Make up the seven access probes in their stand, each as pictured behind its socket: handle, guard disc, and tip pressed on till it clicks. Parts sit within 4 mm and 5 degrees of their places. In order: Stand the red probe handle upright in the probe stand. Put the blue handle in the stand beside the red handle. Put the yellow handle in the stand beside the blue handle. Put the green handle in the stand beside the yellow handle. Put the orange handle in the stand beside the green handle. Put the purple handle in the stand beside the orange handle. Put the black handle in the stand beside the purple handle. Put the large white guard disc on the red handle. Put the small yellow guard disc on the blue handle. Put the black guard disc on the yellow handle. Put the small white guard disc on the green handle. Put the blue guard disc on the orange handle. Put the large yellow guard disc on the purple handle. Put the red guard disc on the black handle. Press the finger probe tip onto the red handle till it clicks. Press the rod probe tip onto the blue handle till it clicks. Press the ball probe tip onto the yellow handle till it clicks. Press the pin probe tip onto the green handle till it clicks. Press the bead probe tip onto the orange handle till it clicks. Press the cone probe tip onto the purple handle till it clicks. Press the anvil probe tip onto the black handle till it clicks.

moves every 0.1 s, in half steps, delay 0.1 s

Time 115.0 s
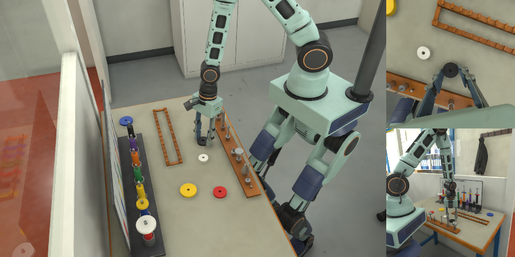C542 R501727494489599491426498567044e534574509

hold
hold
R499486498
R496470493500498500500
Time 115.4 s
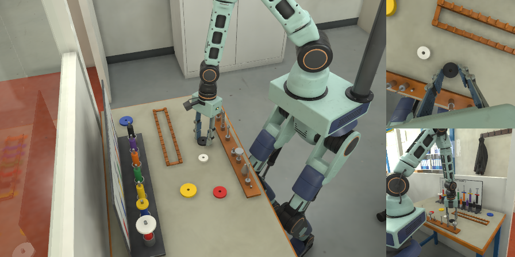C542 R501727494490599490426499567044e534574509

R481454474500496500500
R467442454500494500500
R456440434
R451446425500496500500
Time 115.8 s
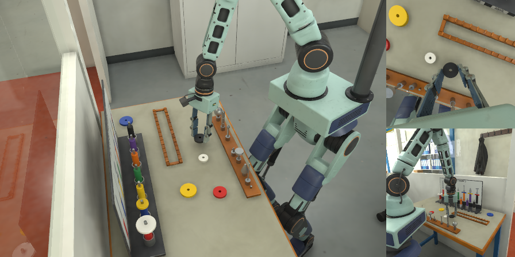C542 R497718489490599490424499565044e540569505

R445454419
R443460419
R442462416498498501500
R444464415
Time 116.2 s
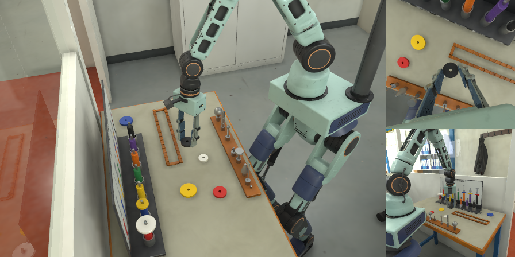C542 R485707472491599490423499563044e542568496

R444468415499500503500
R441470414499502503500
R442472416
R441474414498504501500
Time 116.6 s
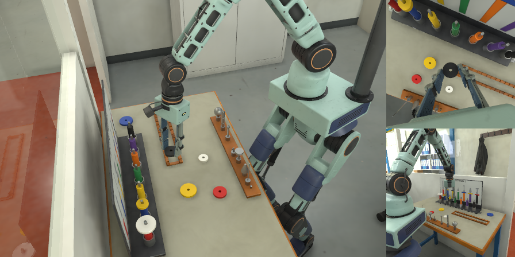C542 R473700454490599490423499563044e539572487

R441476412498506501500
R444480415
R449482424499504503500
R454488435
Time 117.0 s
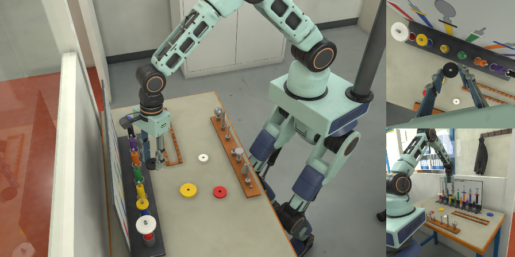C542 R460694435491599490424500565044e533580478

R465498450
R476506464
R488510481499498503500
R496514493
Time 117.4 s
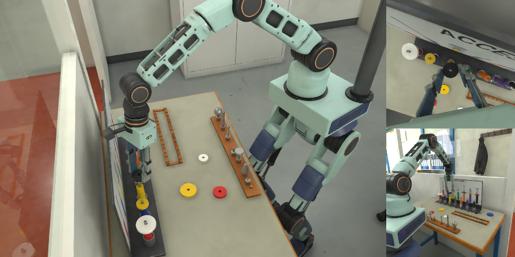C542 R452693424490599490425499567044e528587471

R500510500
hold
hold
hold
R501504502
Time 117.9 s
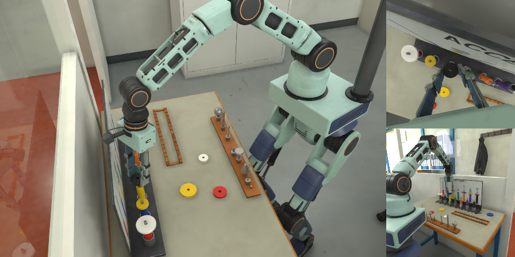C542 R451695423489599489425499566044e527588471

R501510502502500499500
R501516502
R500518500
R500524500
